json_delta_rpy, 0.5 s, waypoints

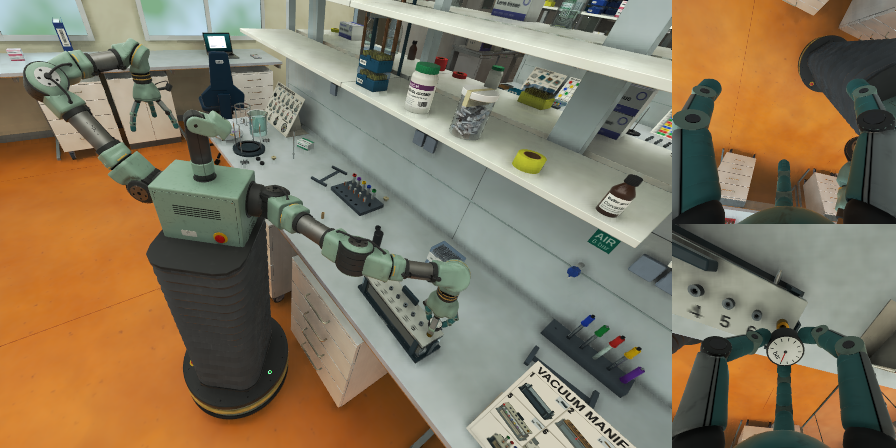R -202 -796 1061, 0 -9 -100, -86 -51 5, 36, tips 0 -25 146, 24 13 146, -23 13 146. L 319 319 1366, 0 0 -100, 0 -100 0, 142, tips 0 82 147, 71 -41 147, -71 -41 147. Base. Camera -778 -432 1903, 77 0 -64, 9 -99 11

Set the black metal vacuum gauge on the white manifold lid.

{"right": {"position": {"x": 2.5, "y": -2.2, "z": -13.7}, "grip": 0.15, "thumb": {"thumb_x": 0.0, "thumb_y": 7.8, "thumb_z": -2.8}, "index": {"index_x": -11.0, "index_y": -5.1, "index_z": -4.0}, "middle": {"middle_x": 12.0, "middle_y": -7.0, "middle_z": -5.3}}, "left": {"position": {"x": 0.5, "y": 0.6, "z": -0.3}}, "base": {"forward": -0.1, "left": 0.2, "turn_left": 0.0}}
